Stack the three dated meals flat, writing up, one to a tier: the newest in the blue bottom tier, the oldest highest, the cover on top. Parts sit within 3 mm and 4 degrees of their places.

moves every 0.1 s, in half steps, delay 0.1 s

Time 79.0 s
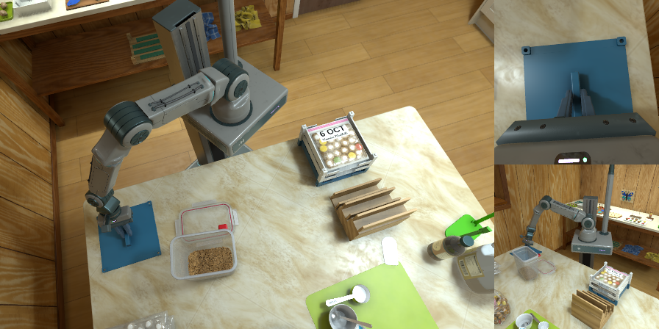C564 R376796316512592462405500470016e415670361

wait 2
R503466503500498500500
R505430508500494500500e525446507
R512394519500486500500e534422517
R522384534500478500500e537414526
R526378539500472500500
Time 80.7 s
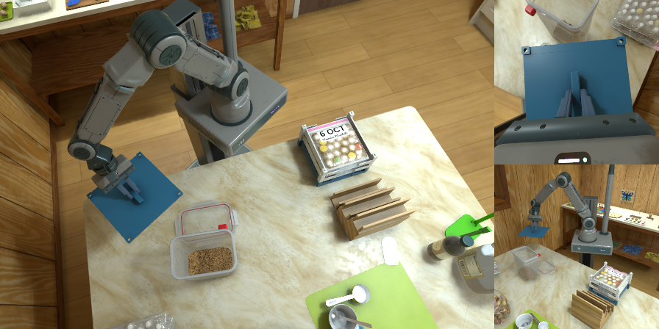C564 R405730335529592474433500425016e447622387

R623456507500474500500
R626470504501476498500
R628480505501476498500
R629490503501474498500
R628498500498474499500
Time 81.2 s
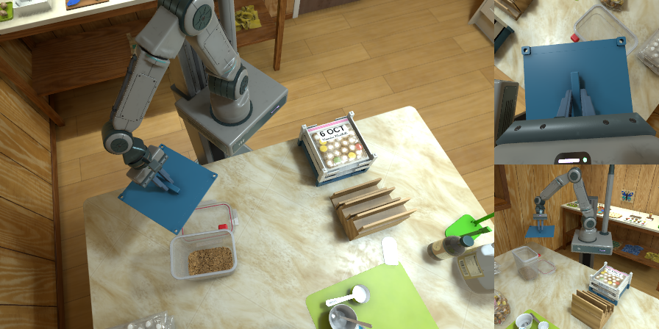C564 R436720337534592481452500412016e462613400

R628506500498476499500
R628512500500478500500
R627516502501478498500
R626520504501476498500
R626524506501476498500
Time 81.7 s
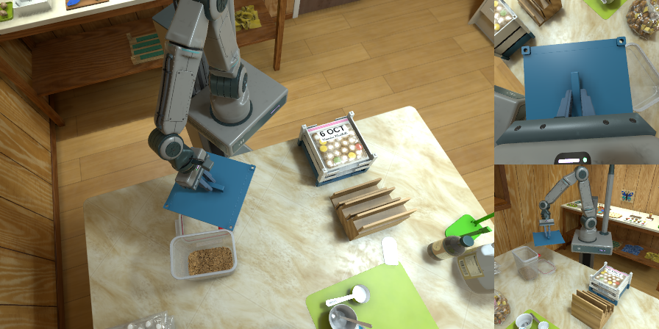C564 R465722337537592488469500405016e470611406

R625526508500476500500
R624530510500476500500
R622530511498478499500
R621532513501478498500
R622534515501480498500
